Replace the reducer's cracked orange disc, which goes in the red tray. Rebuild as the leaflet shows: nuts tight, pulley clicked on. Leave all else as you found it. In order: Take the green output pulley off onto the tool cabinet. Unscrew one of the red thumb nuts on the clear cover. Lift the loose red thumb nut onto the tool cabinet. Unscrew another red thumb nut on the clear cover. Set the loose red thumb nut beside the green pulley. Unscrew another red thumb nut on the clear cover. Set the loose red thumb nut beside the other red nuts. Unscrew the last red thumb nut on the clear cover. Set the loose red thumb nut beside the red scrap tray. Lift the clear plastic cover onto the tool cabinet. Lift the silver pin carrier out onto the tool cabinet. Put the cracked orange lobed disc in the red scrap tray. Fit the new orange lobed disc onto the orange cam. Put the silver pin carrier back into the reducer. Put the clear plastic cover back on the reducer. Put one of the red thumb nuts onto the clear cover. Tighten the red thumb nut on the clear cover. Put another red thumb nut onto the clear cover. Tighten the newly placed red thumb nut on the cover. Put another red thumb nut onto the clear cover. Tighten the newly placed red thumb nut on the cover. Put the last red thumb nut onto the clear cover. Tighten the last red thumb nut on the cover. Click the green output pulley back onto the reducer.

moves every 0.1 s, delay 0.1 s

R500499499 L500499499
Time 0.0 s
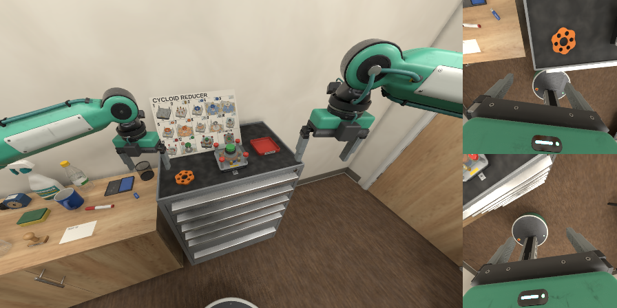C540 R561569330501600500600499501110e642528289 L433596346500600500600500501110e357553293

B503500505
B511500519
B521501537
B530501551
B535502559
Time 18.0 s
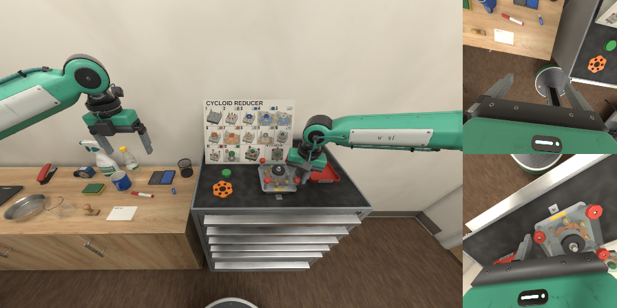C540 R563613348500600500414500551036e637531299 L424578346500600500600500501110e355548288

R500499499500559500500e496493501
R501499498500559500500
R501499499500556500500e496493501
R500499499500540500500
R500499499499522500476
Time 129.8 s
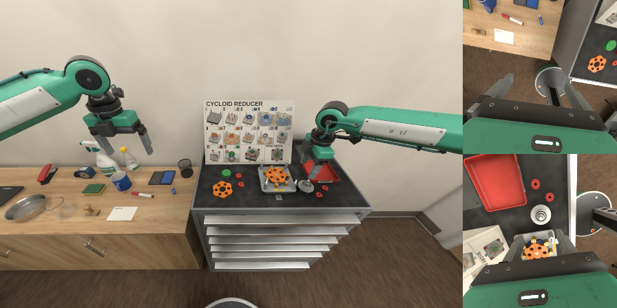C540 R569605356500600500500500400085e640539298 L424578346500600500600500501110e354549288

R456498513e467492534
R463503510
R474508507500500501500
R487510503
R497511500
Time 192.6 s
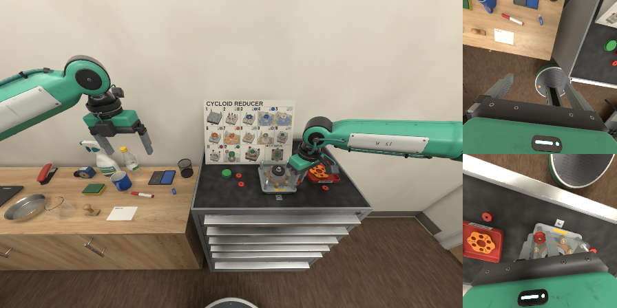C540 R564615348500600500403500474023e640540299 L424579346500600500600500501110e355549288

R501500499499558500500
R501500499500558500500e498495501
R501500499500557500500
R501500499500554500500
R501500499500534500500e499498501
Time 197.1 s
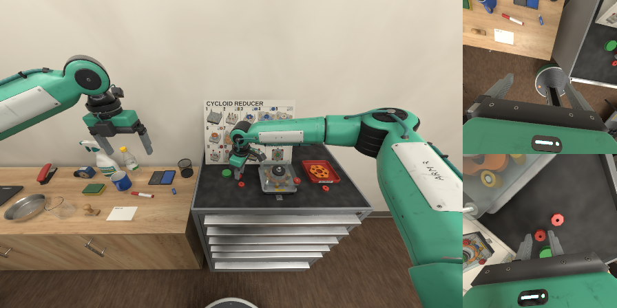C540 R512631370500600500454500411034e592552332 L424579345500600500600500501110e355549288

hold
R501500499
R501500499500500500478
hold
hold
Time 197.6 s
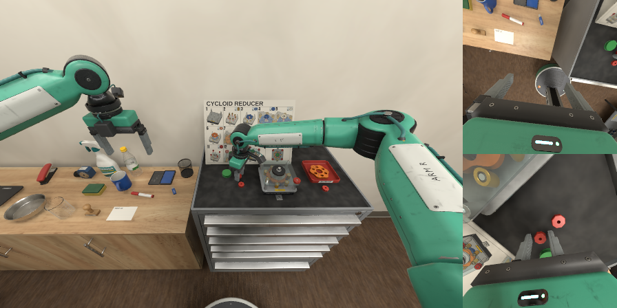C540 R512633371500600500454500411023e592553333 L424579345500600500600500501110e355549288

hold
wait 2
R503489499501487500500
R506478500501473500500
R511473501501460500500
R517473502500450500500e512491495
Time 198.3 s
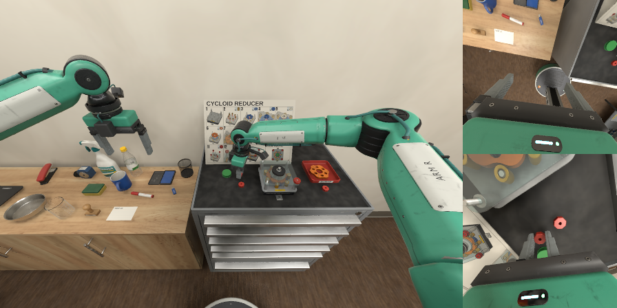C540 R513627371500600501480501402023e595550331 L424579345500600500600500501110e355549288

R520474503500446500500e516491493
R522474504500445500500e516493493
R523476504500445500500e516496493
R523476504501445500500e517497492
R524477504501445500500e516497492
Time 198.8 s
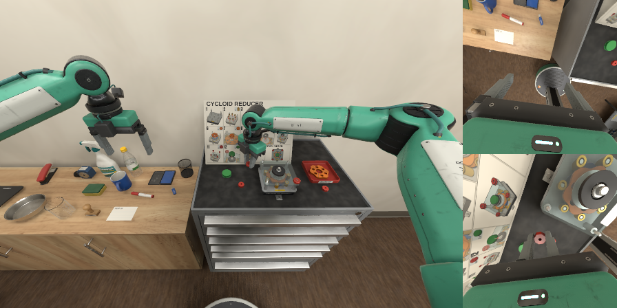C540 R524613373500600500574500432023e605546327 L424579345500600500600500501110e355549288

R524479504500445500500e513496493
R524486504500449500500
R522494504501455500500
R514504502501468500500
R505512500500481499500
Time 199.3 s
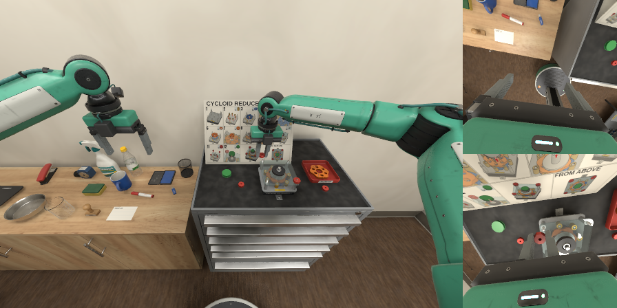C540 R536606376500600500598500519023e613546323 L424578345500600500600500501110e355549288

R501509499500491499500
hold
hold
hold
hold
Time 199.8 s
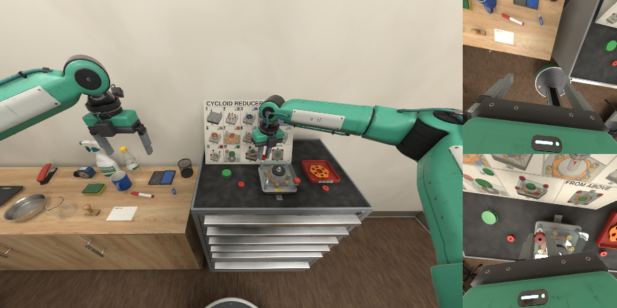C540 R537609376501600500595500530023e612547323 L424578345500600500600500501110e355549288

R500500499
hold
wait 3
R500500499
R500502500
R501504499
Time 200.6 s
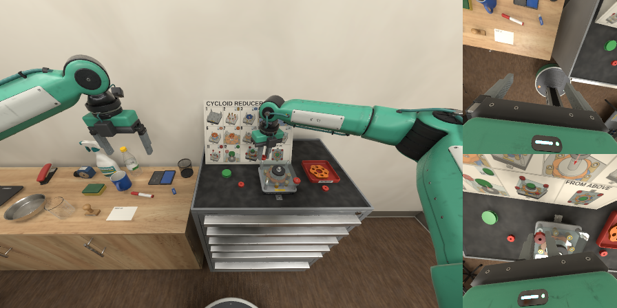C540 R536609376501600500595500530023e612548324 L424578345500600500600500501110e355549288

R501504499
R501504499
R501505498
R500505498
R500504499
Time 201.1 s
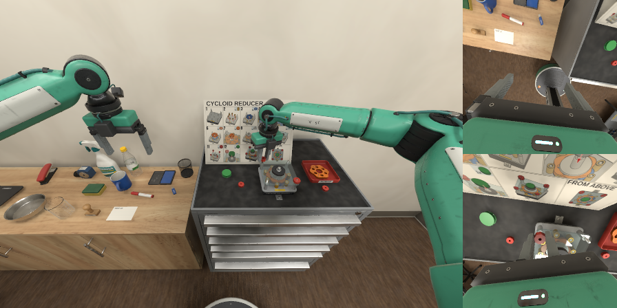C540 R536613376501600500595499530023e612549324 L424578345500600500600500501110e355549288

R501502499
hold
hold
R500501499500525501500
R500501499500550501500e498498501
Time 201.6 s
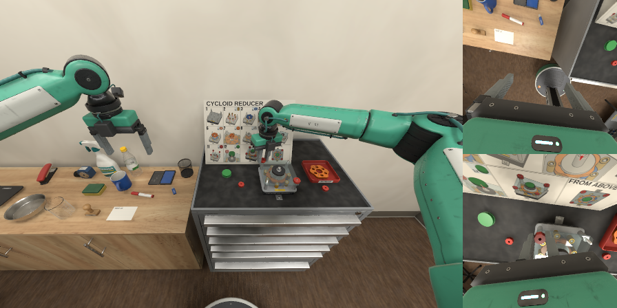C540 R536613376501600500597499526023e612549324 L424578345500600500600500501110e355549288

R500501499500559501500
R500501499500560501500
R500501499499560501500e497496501
R500501499499560501500
R499501499500560500500
